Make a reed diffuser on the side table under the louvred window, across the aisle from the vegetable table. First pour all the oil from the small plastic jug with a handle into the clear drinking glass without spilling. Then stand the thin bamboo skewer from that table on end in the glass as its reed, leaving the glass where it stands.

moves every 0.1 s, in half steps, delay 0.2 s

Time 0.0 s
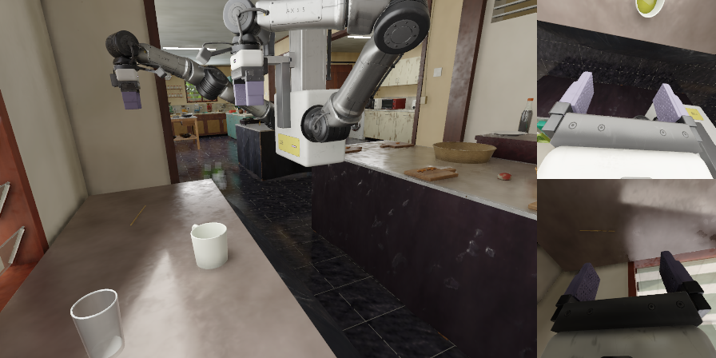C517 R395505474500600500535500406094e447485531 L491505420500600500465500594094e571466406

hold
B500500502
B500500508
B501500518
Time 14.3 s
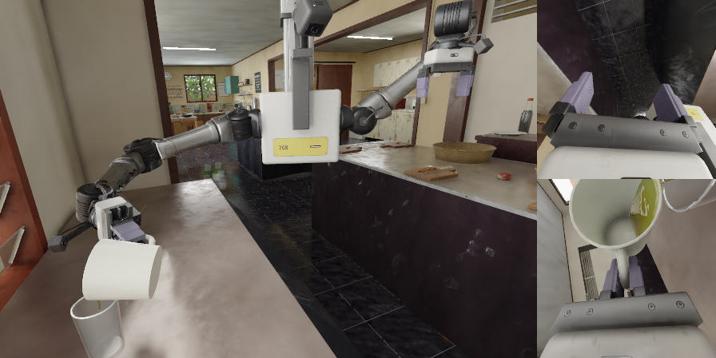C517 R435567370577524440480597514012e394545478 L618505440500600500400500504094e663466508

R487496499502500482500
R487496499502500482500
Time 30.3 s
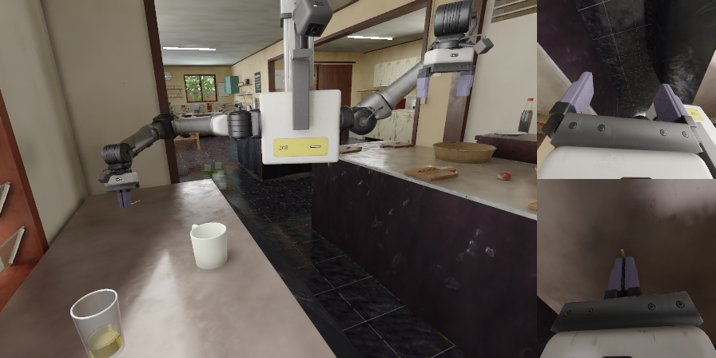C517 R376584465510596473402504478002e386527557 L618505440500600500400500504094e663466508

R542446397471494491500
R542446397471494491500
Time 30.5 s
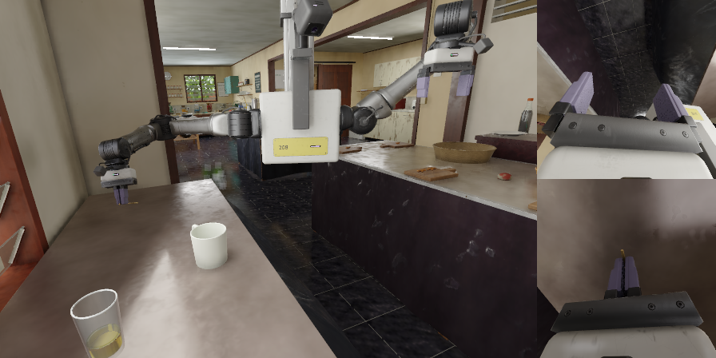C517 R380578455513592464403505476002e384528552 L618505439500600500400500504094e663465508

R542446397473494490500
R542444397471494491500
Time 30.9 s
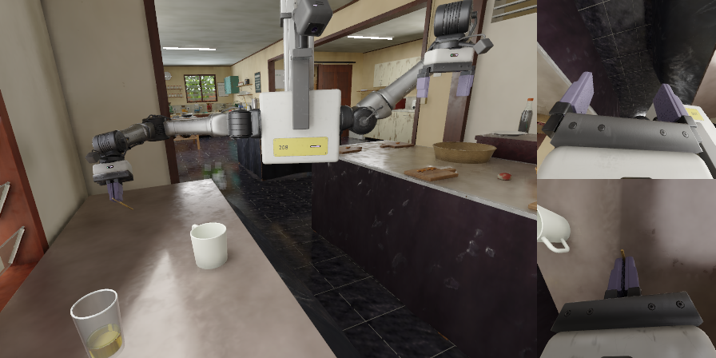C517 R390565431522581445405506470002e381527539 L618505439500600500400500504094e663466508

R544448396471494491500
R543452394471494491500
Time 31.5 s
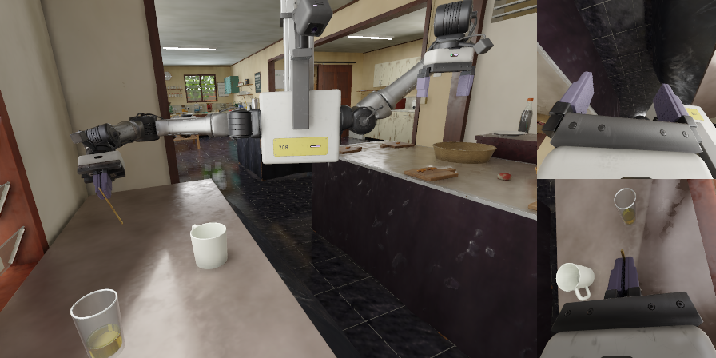C517 R402552401533561428407505463002e380524516 L618505439500600500400500504094e663465508

R546468392473494490500e518488411
R543470391471494491500
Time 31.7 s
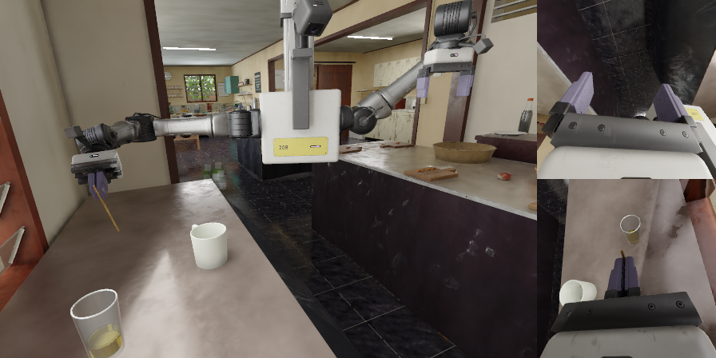C517 R407548389536552423408505461002e381523506 L618505439500600500400500504094e663466508

R543474391471494491500
R545476390471494491500
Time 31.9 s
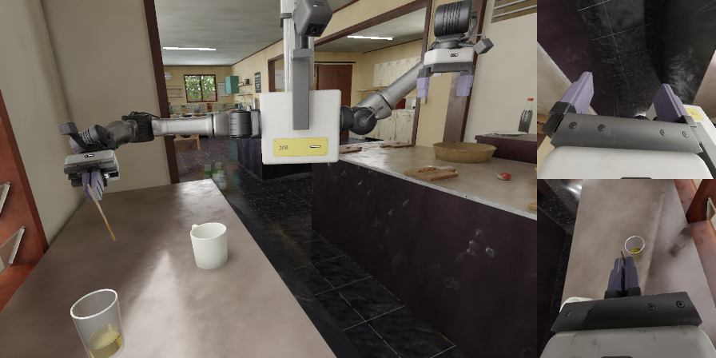C517 R412545378540543419409504458002e384523497 L618505439500600500400500504094e663466508

R546476392471496491500
R542478397473496490500
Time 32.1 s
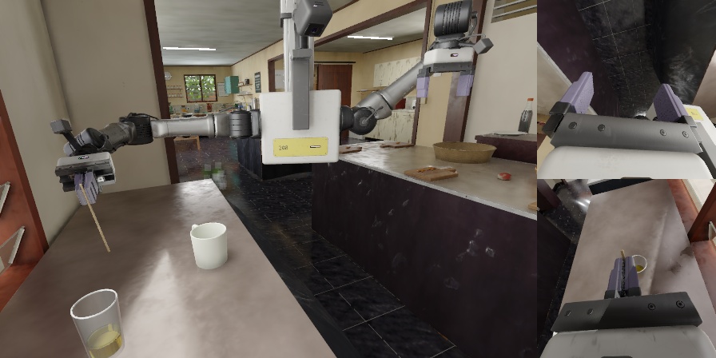C517 R417541364544531416411502455002e387525487 L618505439500600500400500504094e663466508

R537480407474496491500
R526488430481496494500
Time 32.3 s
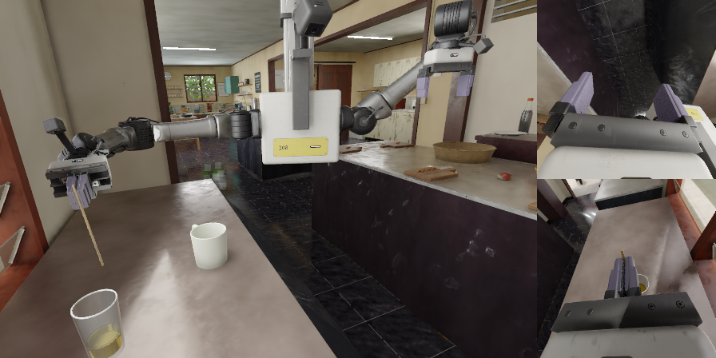C517 R421539356545524414411502454002e392529477 L618505439500600500400500504094e663466508

R518492456488498496500
R506496481
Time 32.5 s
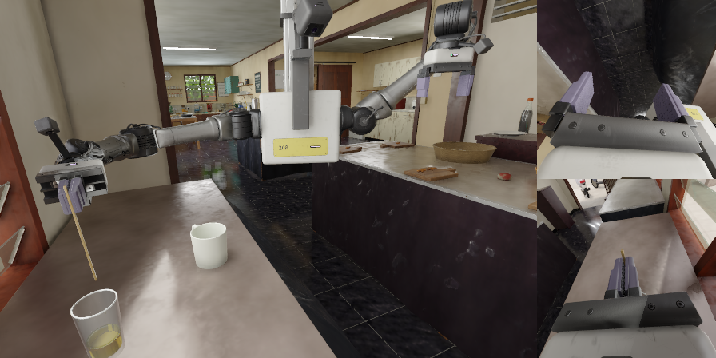C517 R424538348547516413412500452002e397533469 L618505439500600500400500504094e663466508

hold
hold
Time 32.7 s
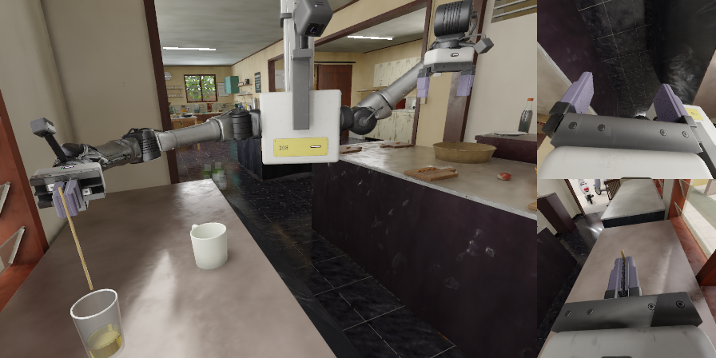C517 R425537345548514413412500452002e399535467 L618505439500600500400500504094e663466508

R500500500
R500502500
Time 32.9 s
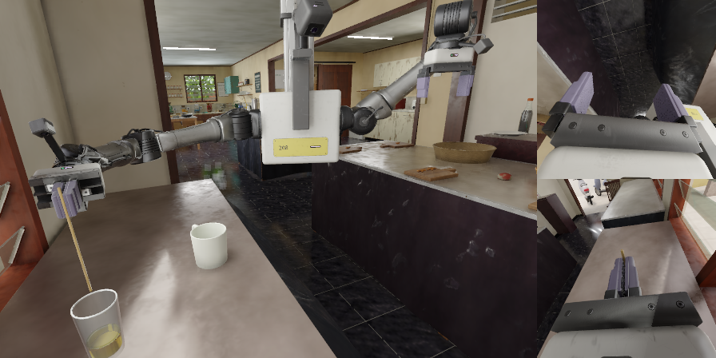C517 R425537345547514413412500452002e399535467 L618505439500600500400500504094e663466508

R502512499
R500528497
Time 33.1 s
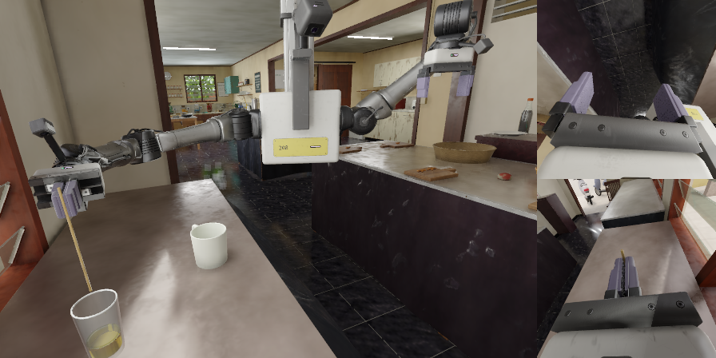C517 R425537345547514413412500452002e399535467 L618505439500600500400500504094e663466508

R503554493
R504574492
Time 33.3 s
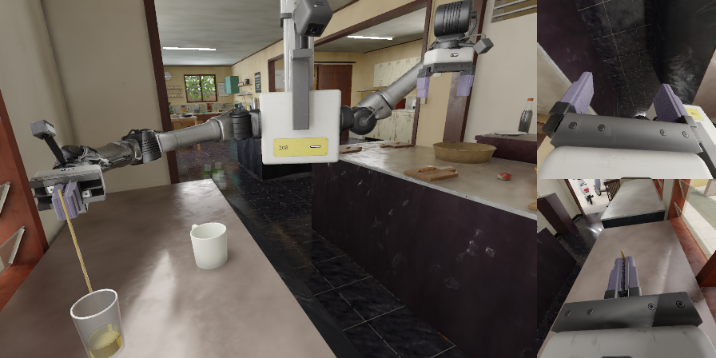C517 R425540345547514413412500452002e400536467 L618505439500600500400500504094e663466508

R507588493
R504588492
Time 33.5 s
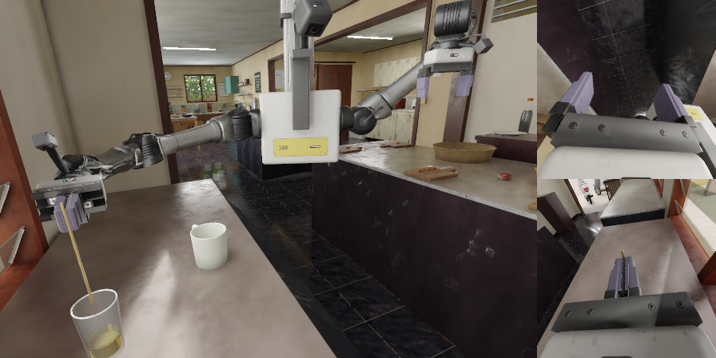C517 R425547344548514413412500452002e401541466 L618505439500600500400500504094e663466508

R503576493
R503560493
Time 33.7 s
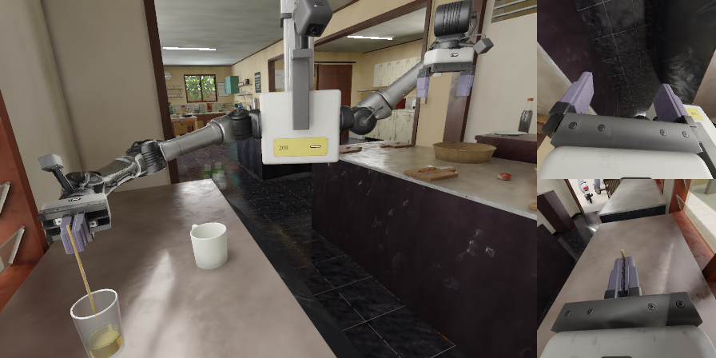C517 R426558343548514413412500452002e403547465 L618505440500600500400500504094e663466508

R502544496
R502532496
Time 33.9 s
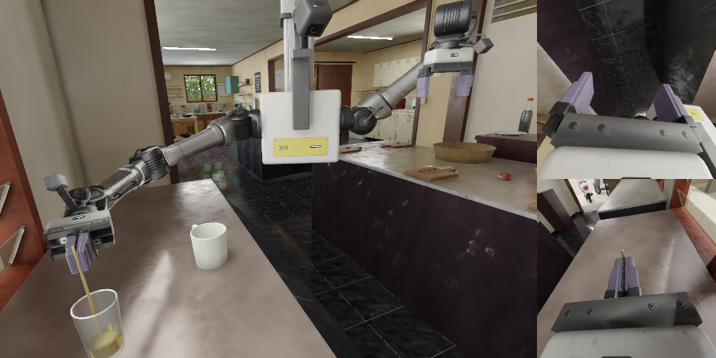C517 R426564343548514413412500452002e405551464 L618505439500600500400500504094e663466508

R500522497
R502516499
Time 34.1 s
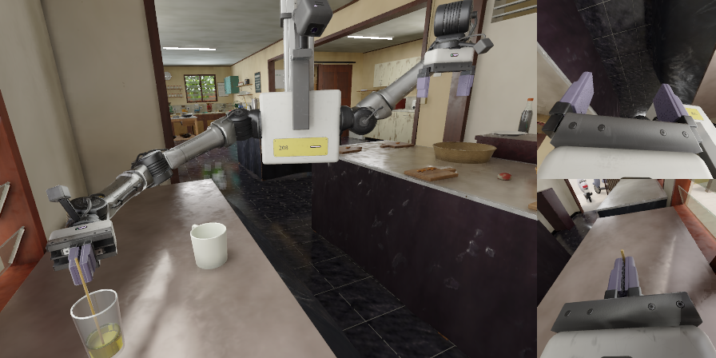C517 R426567342548514413412500452002e407554464 L618505440500600500400500504094e663466508

hold
R500504500
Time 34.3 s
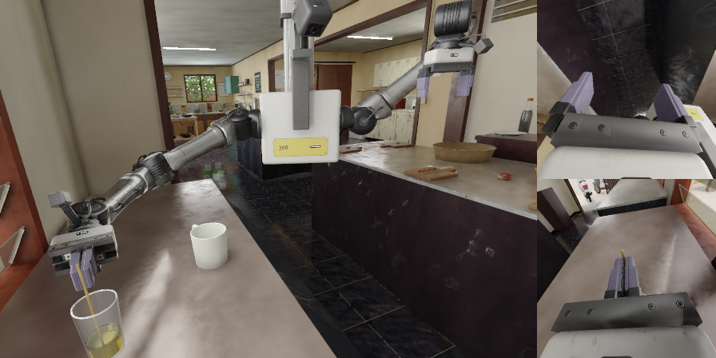C517 R427568342548514413412500452002e407555464 L618505439500600500400500504094e663466508

hold
hold
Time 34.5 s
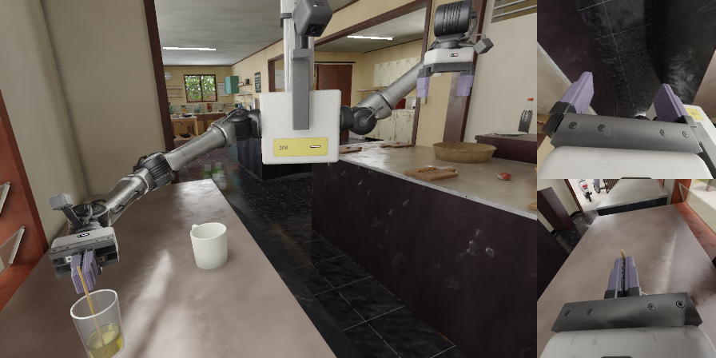C517 R427569342547514413412500452002e407555464 L618505440500600500400500504094e663466508

R500498500499500498528
hold
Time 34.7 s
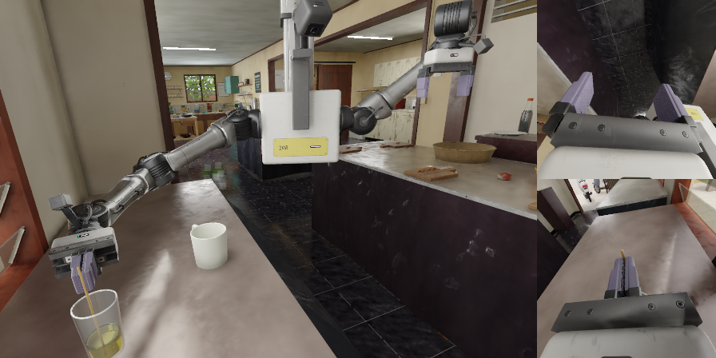C517 R427569342547514413412500452002e407555464 L618505439500600500400500504094e663466508

R500500500500500500500
hold
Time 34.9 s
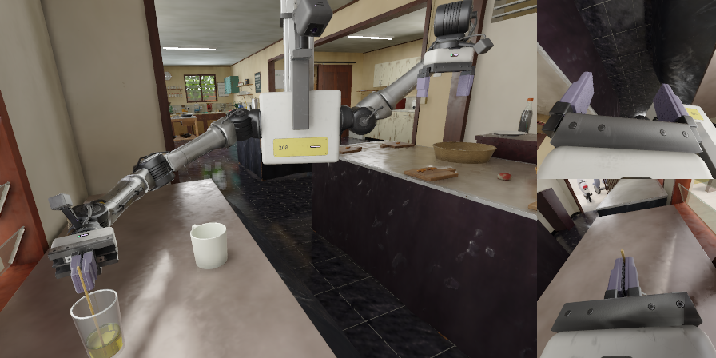C517 R426568342548513413412500452002e408555464 L618505439500600500400500504094e663466508

hold
hold
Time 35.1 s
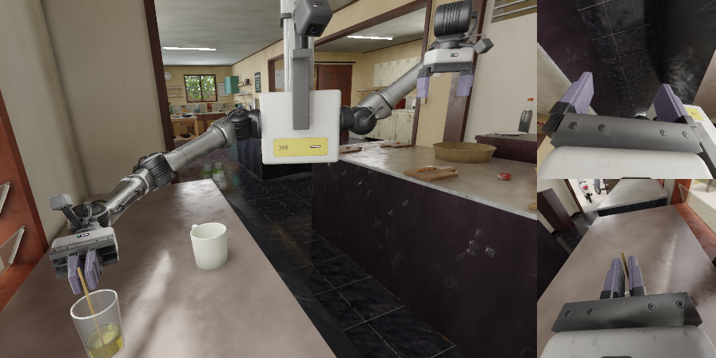C517 R427568342548514413412500452019e408555464 L618505439500600500400500504094e663466508

hold
hold
